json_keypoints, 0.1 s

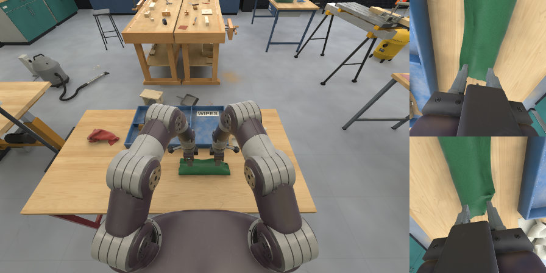R 469 -71 878, 1 0 -100, 100 1 1, 40. L 466 80 879, -1 0 -100, -100 -1 1, 44. Base. Head 0 52. Camera 19 0 1675, 61 0 -79, 0 -100 0
{"right": {"points": [468.0, -71.2, 997.8, 438.7, -71.1, 877.6, 498.9, -70.3, 878.0]}, "left": {"points": [467.3, 80.2, 998.9, 434.5, 79.4, 879.2, 498.3, 80.1, 878.7]}, "base": [0.0, 0.0, 0.000], "head": [0.000, 0.909]}

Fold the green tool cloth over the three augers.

{"right": {"points": [460.0, -64.2, 990.9, 414.9, -64.3, 870.6, 506.6, -63.0, 871.2]}, "left": {"points": [460.3, 78.2, 992.0, 413.5, 77.3, 872.4, 505.3, 78.2, 871.7]}, "base": [0.0, 0.2, 0.000]}
